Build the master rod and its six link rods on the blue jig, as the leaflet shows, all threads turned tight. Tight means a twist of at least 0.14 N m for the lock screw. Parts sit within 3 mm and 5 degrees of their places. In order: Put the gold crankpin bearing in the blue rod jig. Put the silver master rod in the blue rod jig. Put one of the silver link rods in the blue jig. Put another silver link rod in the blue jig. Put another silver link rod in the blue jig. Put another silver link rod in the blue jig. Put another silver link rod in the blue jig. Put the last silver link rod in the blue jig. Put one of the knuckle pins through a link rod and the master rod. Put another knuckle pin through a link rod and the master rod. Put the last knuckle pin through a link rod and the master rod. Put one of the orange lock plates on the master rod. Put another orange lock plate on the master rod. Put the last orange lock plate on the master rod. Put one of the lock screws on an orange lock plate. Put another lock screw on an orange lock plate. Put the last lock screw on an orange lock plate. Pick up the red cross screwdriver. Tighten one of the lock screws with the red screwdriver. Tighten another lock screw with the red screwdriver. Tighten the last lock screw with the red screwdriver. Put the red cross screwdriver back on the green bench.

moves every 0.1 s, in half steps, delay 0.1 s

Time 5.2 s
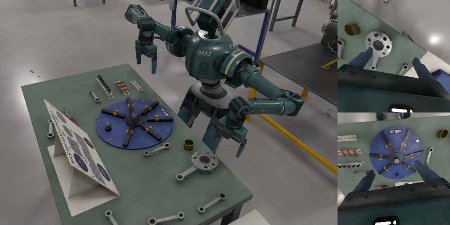C537 R482665554500600500565500424110e461622625 L570704462495600504573506432110e638667492

L474512503496512495500e476506486
L478508502496510495500e481500490
L484502500496508498500
L490502500
hold
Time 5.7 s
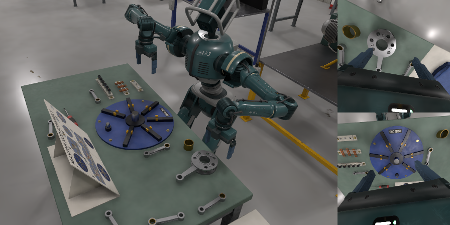C537 R482664554500600500565500424110e461622625 L563707462500600500566500425110e631669489

L500500500500500500500
hold
hold
R487510516500502500500 L484506521500500500460
R472520533500504500500 L467512548500500500460
R453532556500508500500 L447516574502500499461
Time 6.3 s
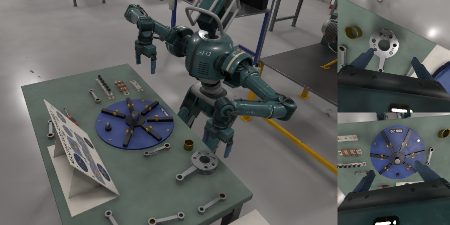C537 R481666557500600500564500424110e460623627 L560708465500600500565500424100e631669488

R438542573500512500500 L434520593502502499500
R432548581500512500500e472534592 L430524601
R433548583500512500500e480536593 L433524596
R435548581500512500500e485540589 L445524578e440518487
R433548583502512499500e491544587 L457524561
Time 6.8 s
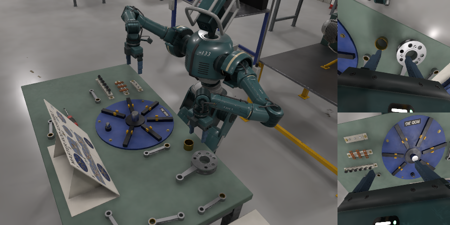C537 R464678577500600500556500417110e453631648 L543714490501600500565500424066e617675484

R433548583502512499500e499544584 L473522540
R434548580501512502500e504544581 L486520521
R434548580501512502500 L495512507
R433548583501512502500 L498504501
R433548583500512500500
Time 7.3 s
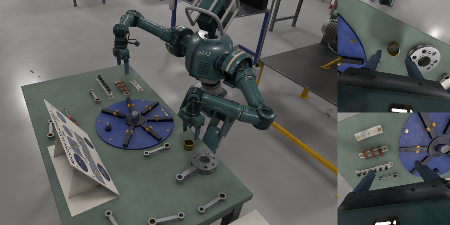C537 R445691599500600500546500411110e453644671 L538719497500600500565500424066e610678483

R435548581500512500500
R438544576501512502500
R442542571501510502500
R451534558500508500500
R464526545500508500500
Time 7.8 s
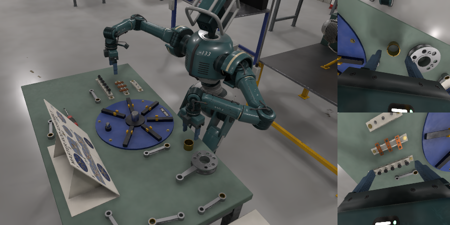C537 R428703620500600500537500407110e458655687 L538718497500600500565500424066e610678483

R474518531
R484510518501502502500
R492504509
hold
hold
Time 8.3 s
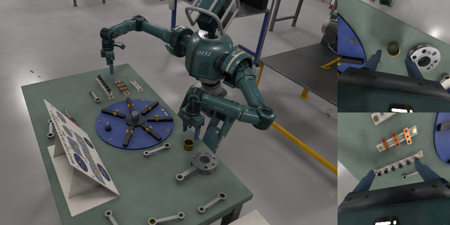C537 R423707626500600500534500406110e460658691 L538718497500600500565500424066e610678483

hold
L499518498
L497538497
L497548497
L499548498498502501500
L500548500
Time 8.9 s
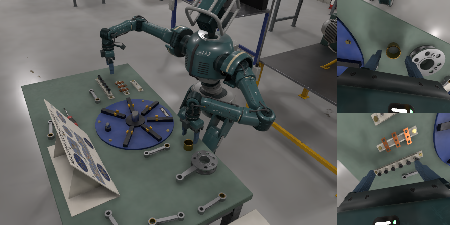C537 R423707626500600500534500406110e460658691 L537724497500600500565500424066e610681484

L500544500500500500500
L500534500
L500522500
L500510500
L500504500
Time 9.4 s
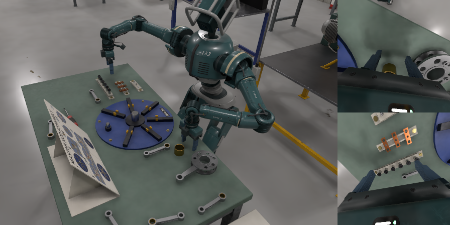C537 R423707626500600500534500406110e460658691 L537736497500600500564500423066e611684485

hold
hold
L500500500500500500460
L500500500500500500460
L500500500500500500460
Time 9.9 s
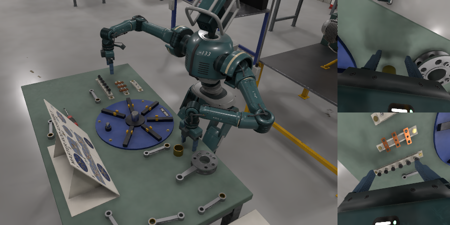C537 R423707626500600500534500406110e460658691 L537736497500600500564500423061e611684485

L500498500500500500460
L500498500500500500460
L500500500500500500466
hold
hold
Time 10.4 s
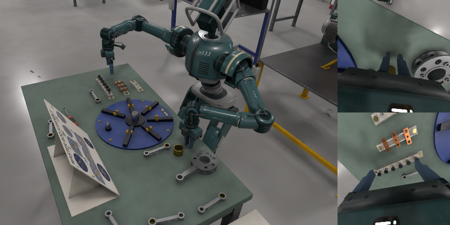C537 R423707626500600500534500406110e460658691 L537736497500600500564500423016e611684485

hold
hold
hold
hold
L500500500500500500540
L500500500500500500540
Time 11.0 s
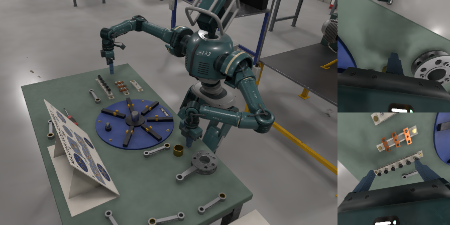C537 R423707626500600500534500406110e460658691 L537736497500600500564500423000e611684485

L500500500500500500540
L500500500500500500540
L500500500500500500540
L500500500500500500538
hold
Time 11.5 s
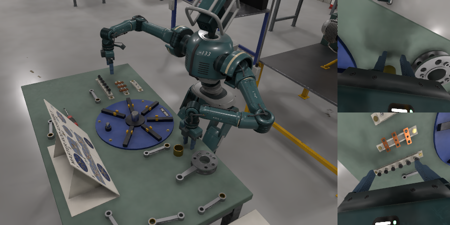C537 R423707626500600500534500406110e460658691 L537736497500600500564500423042e611684485

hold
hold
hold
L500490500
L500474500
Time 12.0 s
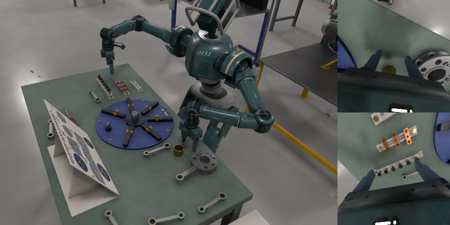C537 R423707626500600500534500406110e460658691 L537736497500600500564500423066e611684485

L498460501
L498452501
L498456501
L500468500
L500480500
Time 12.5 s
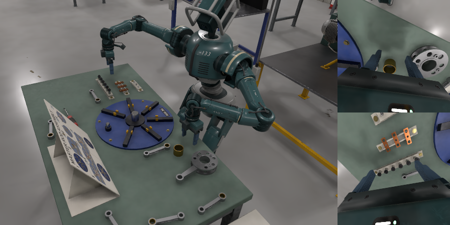C537 R423707626500600500534500406110e460658691 L537726497500600500564500423066e610681484

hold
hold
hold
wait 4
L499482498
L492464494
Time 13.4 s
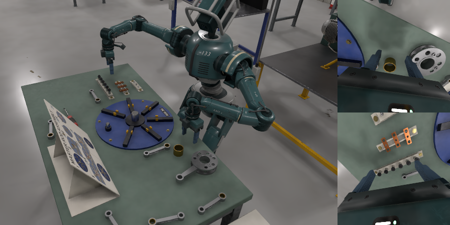C537 R423707626500600500534500406110e460658691 L537723497500600500564500423066e610681483

L471464474498498501500
L449474456
L446490456e452494495
L458504464
L474512477
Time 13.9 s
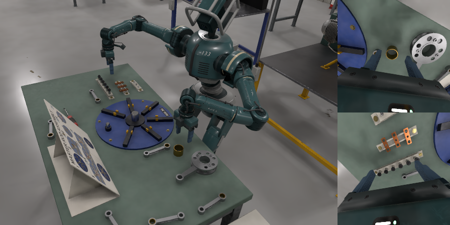C537 R423707626500600500534500406110e460658691 L528716489500600500565500424066e601679482

L486514489
L496510495
hold
L500500500
hold
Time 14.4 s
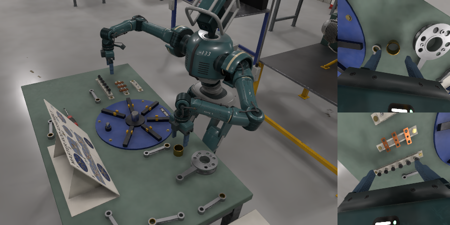C537 R423707626500600500534500406110e460658691 L524719486500600500565500424066e598679482

hold
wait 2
L500518503
L500536503
L500546503502500499500
L500548503
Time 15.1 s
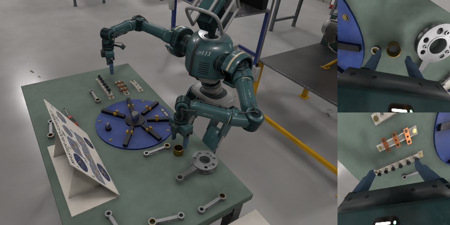C537 R423707626500600500534500406110e460658691 L524724486500600500565500424066e598681483

L501548502
L501544502
L500534500
L500522500
L500510500
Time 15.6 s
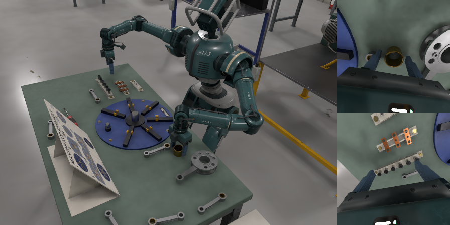C537 R423707626500600500534500406110e460658691 L524735487500600500565500424066e599685484

hold
L500500500
L500500500500502500460
L500500500500502500460
L500500500500500500460
L500500500500500500460
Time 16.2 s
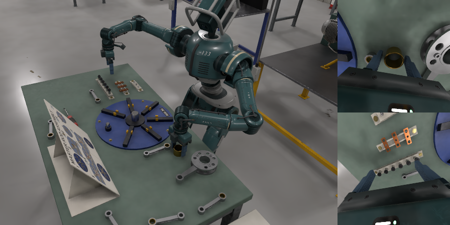C537 R423707626500600500534500406110e460658691 L524736487500600500564500423055e599686484

L500500500500500500460
L500500500500500500490
L500500500500500500490
L500500500500500500490
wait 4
L500478500
L497450503
L484420513500498500500
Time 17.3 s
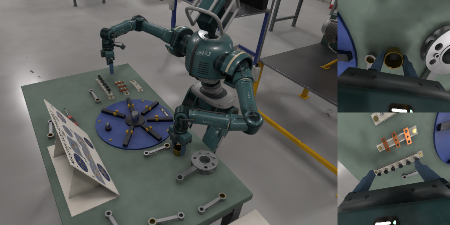C537 R423707626500600500534500406110e460658691 L524734487500600500564500423046e599685484

L470402530500496500500
L448416550500496500500e435464496
L429446568500496500500e416456501
L419472578500496500500e411454508
L415486582500496500500e407470519
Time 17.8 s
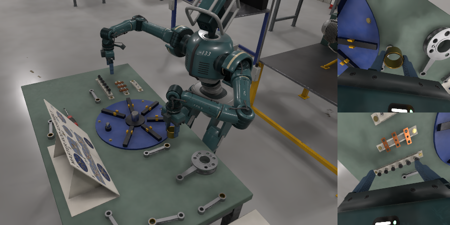C537 R423707626500600500534500406110e460658691 L513714497500600500567500425046e585677483

L413490584501496502500
L415492585501496502500
L415492585498496501500
L415492582498496501500
L416492581500496503500
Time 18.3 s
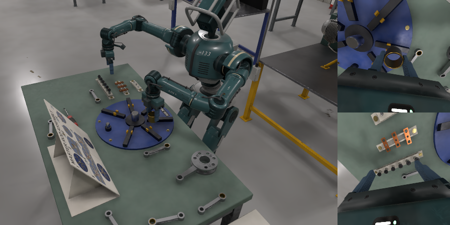C537 R423707626500600500534500406110e460658691 L490711520501600500569500428046e557672492

L423494576501496502500
L434498564
L449504549500498503500
L468510531e474492529
L483512514e489500514
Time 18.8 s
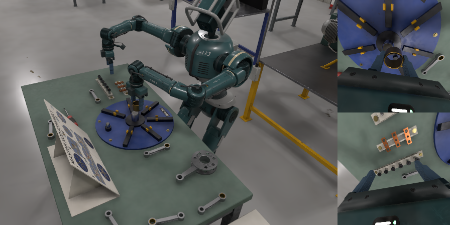C537 R423707626500600500534500406110e460658691 L470711539500600500572500430046e538671509

L494508505e497504505
hold
hold
hold
hold
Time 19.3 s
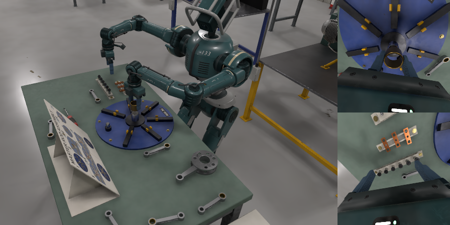C537 R423707626500600500534500406110e460658691 L468713541499600500572501430046e536670511

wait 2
L498502501
L498506501499500498500
L498510501
L498510501
L498510501
L500510500
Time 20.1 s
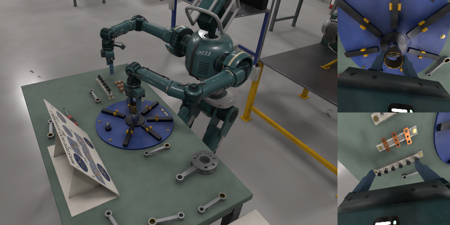C537 R423707626500600500534500406110e460658691 L468715541500600500572500430046e536671511

L501510502
L501510502
L500510500
L500510500
L500510500
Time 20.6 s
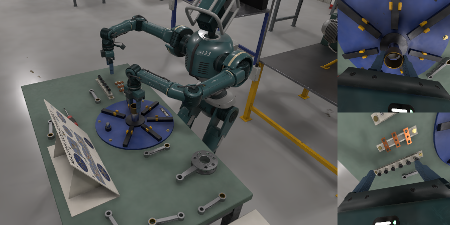C537 R423707626500600500534500406110e460658691 L468718542500600500572500430046e536673511

L500510500
L500510500
L500510500
L500510500
L500512500
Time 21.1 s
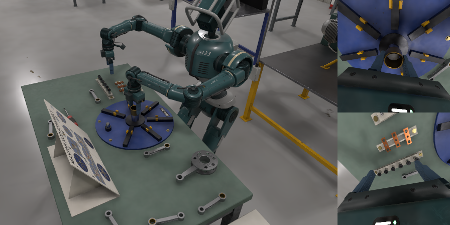C537 R423707626500600500534500406110e460658691 L468721542500600500572500430046e536675512

L500512500
L500510500
L500510500
L500510500
L500510500
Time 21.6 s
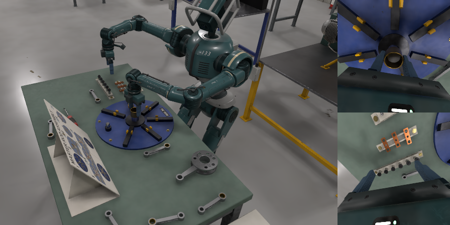C537 R423707626500600500534500406110e460658691 L468724542500600500572500430046e536676512

L500510500
L500510500
L500510500
L500510500
L500510500
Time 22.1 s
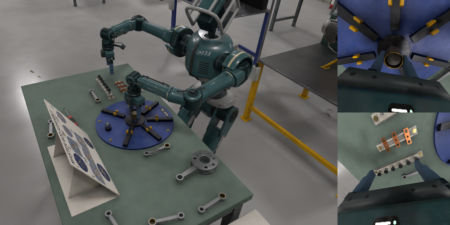C537 R423707626500600500534500406110e460658691 L468727542500600500572500430046e537678512

L500510500
L500510500
L500510500
L500510500
hold
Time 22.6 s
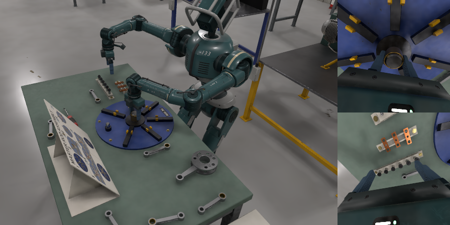C537 R423707626500600500534500406110e460658691 L468730542500600500572500430046e537680512

hold
hold
L500504500500500500516
hold
hold
hold
